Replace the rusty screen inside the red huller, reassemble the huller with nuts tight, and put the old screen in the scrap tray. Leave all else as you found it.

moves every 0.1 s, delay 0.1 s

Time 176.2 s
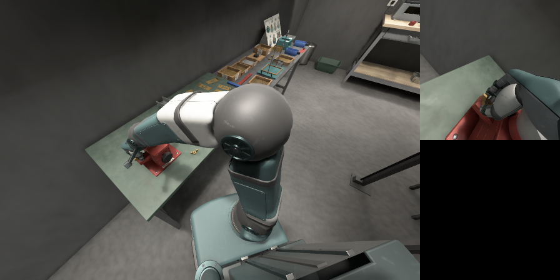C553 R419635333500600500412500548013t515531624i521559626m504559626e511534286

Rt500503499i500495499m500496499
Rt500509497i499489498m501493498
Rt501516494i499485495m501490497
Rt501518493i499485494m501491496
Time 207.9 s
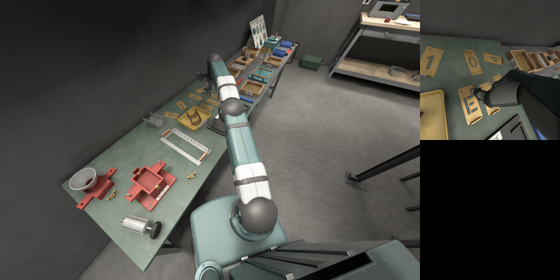C553 R496639454495595470497530595000t553544618i521545620m504546618e518589355

R461499492502488498500
R453499490502485498500
R448498487502483497500
R447499486503483497500
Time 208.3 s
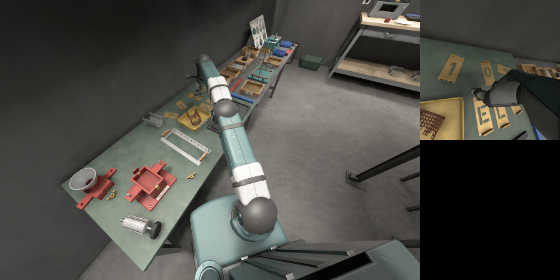C553 R479639451504596473479527594000t553544618i521545620m504546618e511589354

R448499484503483498500
R448498482503484498500
R448499481503484498500
R449499479503483498500
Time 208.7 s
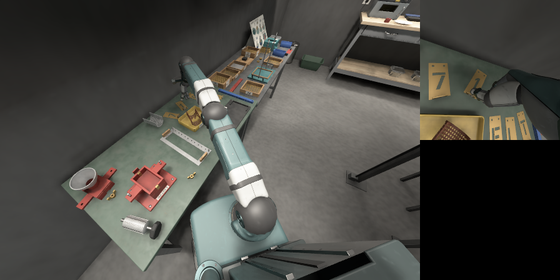C553 R458638444513597479458525587000t553544618i521545620m504546618e502590350

R450498477503483498500
R451499476503484498500
R451500475503484498500
R453499473503484498500
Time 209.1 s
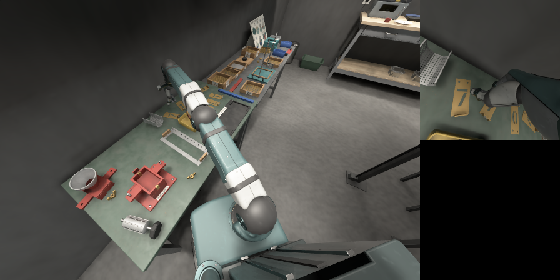C553 R440638436520597486441523577000t553544618i521545620m504546618e492590346

R455499473504484498500
R458499473504485498500
R467499477503488499500
R476499484502492499500
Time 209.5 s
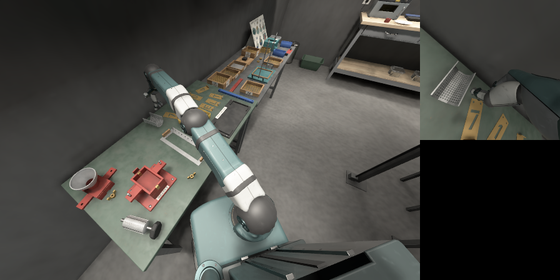C553 R422638426525597497425521563000t553544618i521545620m504546618e484589341

R488499491
R495500496500499500500
R499499499
hold
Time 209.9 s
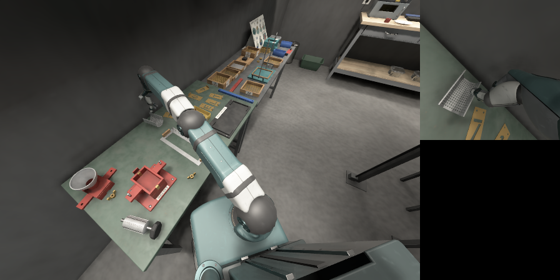C553 R415638421526597500421521557000t553544618i521545620m504546618e482588338

hold
R500512501501499500500
R500524503
R501528503501499500500
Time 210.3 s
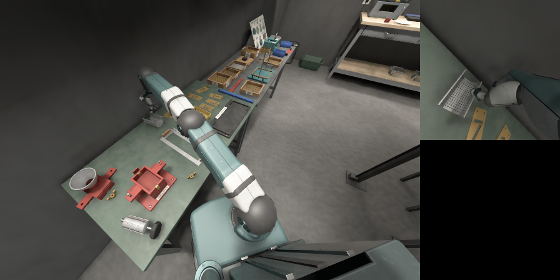C553 R415641422526597501420521557000t553544618i521545620m504546618e482588338

R500525501
R500518498
R499513496
R499507497
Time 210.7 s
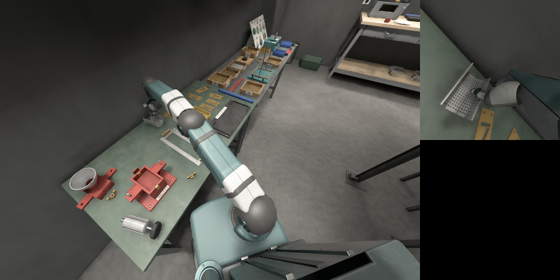C553 R415650422526597502420520556000t553544618i521545620m504546618e482588338

hold
hold
hold
Rt479509500
Rt477509500
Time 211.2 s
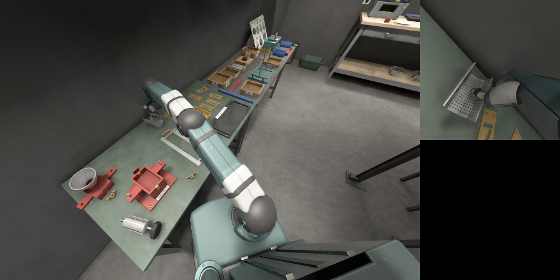C553 R415651421525597502420520556000t553544618i521545620m504546618e482587338

Rt480508500
Rt488505499
Rt484508497i500499500
Rt480511495i500498499
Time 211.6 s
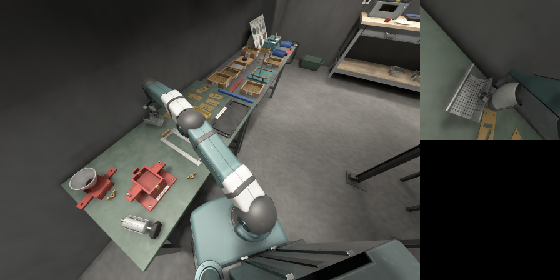C553 R415651421525597502420520556000t535550619i520546620m504546618e482587338

Rt477513493i500496499
Rt479513493i500495498
Ri500493497
hold
hold
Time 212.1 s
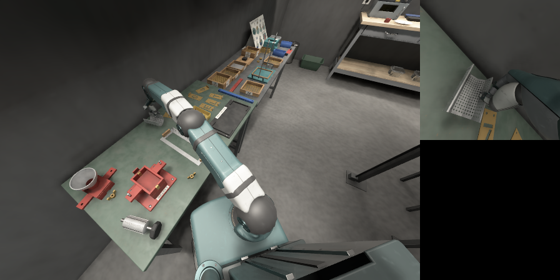C553 R415651421525597502420520556000t532551619i520547621m504546618e482587338

R501498501
R501494501
R500489501
R500484500
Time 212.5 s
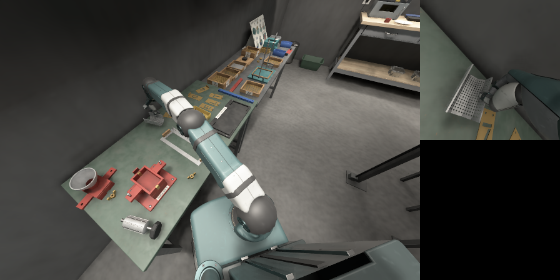C553 R415650421525597502420520556000t533550619i521546621m504546618e482587338

R500481499
R502480498
R506480492
R510481487
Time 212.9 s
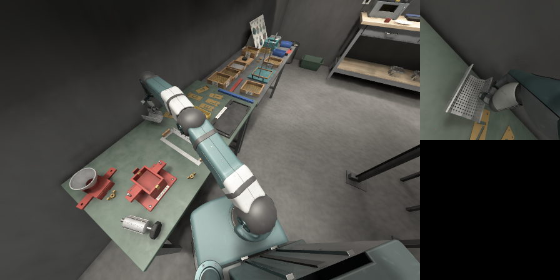C553 R415643421525597502420520556000t533550619i521546621m504546618e482585337

R511483486
R509488489
R505494494
R501498497
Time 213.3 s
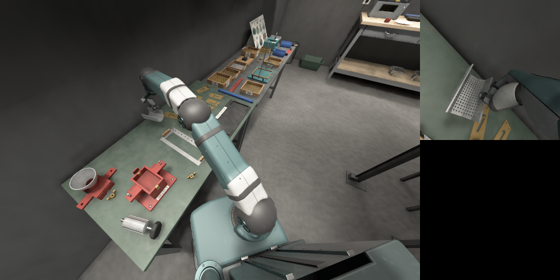C553 R419636416525597502420520556000t533550619i521546621m504546618e486573333

hold
hold
B499500501
B491500505
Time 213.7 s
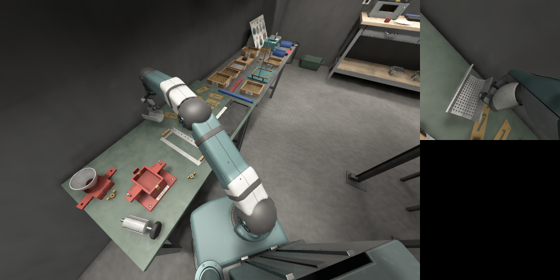C553 R419636416525597502420520556000t533550619i521546621m504546618e486572332

B476500513
B460499523
R500497496 B450498531
B448498531
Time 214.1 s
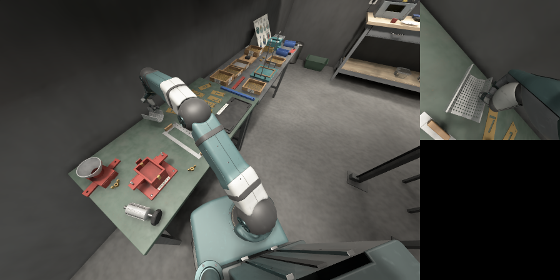C553 R419636415525597502420520556000t533550619i521546621m504546618e486572335

B454499525
B466499518
R500500502 B483499510
hold
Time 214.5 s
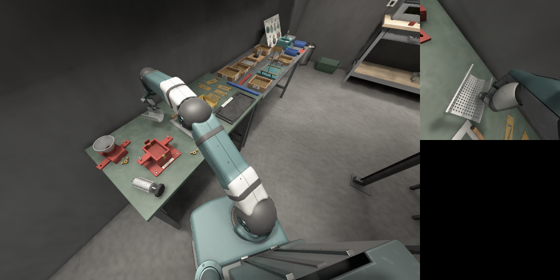C553 R419636416525597502420520556000t533550619i521546621m504546618e486572334

hold
R500501500
hold
hold
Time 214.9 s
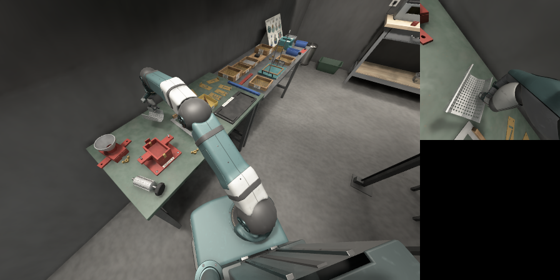C553 R419636416525597502420520556000t533550619i521546621m504546618e486572332

hold
hold
hold
R502493490499501501500
R505487479499502502500
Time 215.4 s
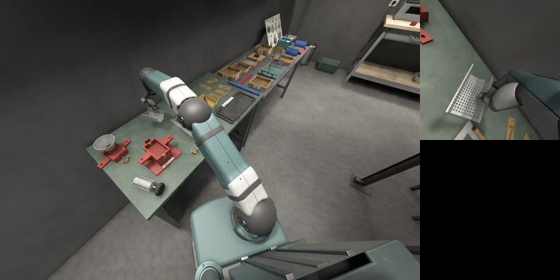C553 R419636416525597502420520556000t533550619i521546621m504546618e486572332

R508480466498504503500
R511479459497505503500
R512479454497505503500
R514481452497505503500
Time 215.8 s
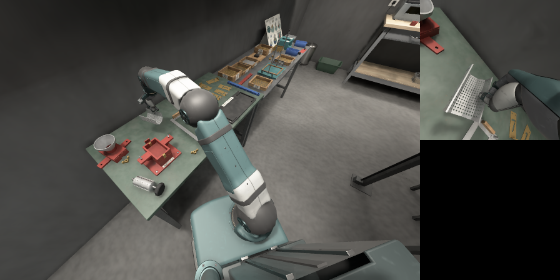C553 R423630403522598498422519560000t533550619i521546621m504546618e492558323

R515484452496505503500
R516488452496506503500
R518492451496506503500
R520496452496506503500
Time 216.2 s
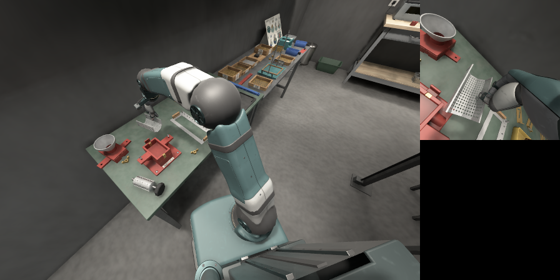C553 R428624386518598494425517564000t533550619i521546621m504546618e502543308

R520503454496506503500
R518509458496506503500
R515512468497504502500
R510512479498502501500
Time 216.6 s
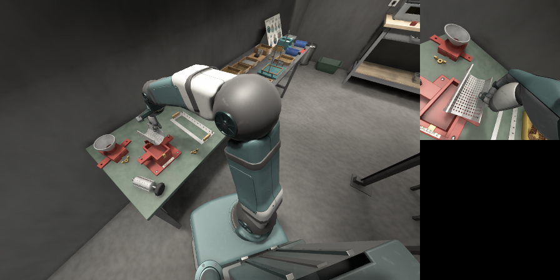C553 R437624364511599487431517571000t533550619i521546621m504546618e512535295

R504508490
R501503496499501500500
hold
hold
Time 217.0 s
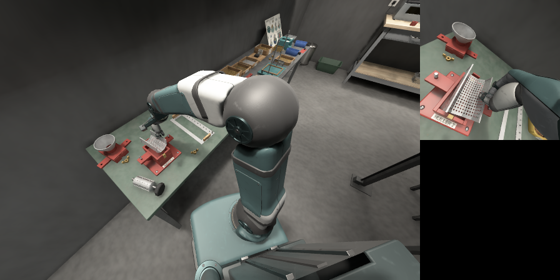C553 R440628358510598486433517572000t533550619i521546621m504546618e515534292

R499502500498502499500
R499504500496504499500
R500505500495505499500
R500505499495505499500
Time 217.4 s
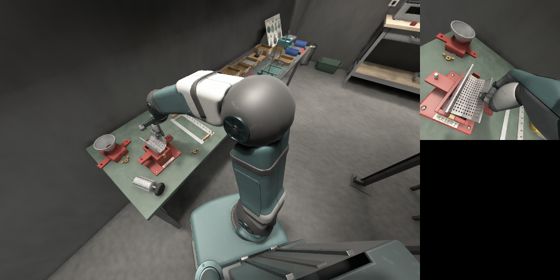C553 R440629358510598482435520573000t533550619i521546621m504546618e514534293

R500506499495505499500
R500507499496505499500
R500510500
R500512500499501500500
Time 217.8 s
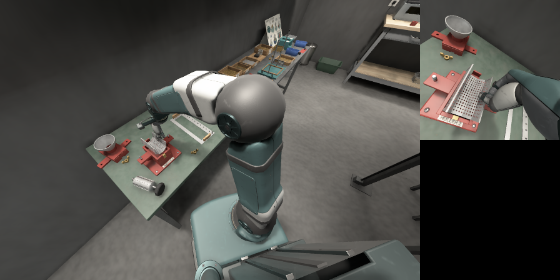C553 R440631357511596475441526577000t533550619i521546621m504546618e512535295

R500514500
R500513499
R500512499
R500510500
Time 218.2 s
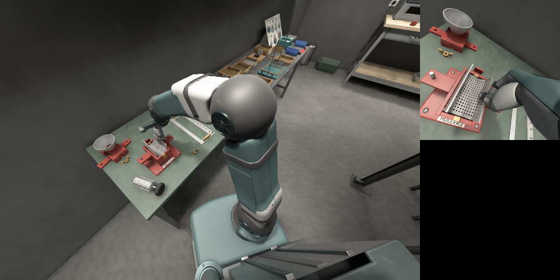C553 R440636358511596474442527577000t533550619i521546621m504546618e510536296

R500506500
hold
hold
hold
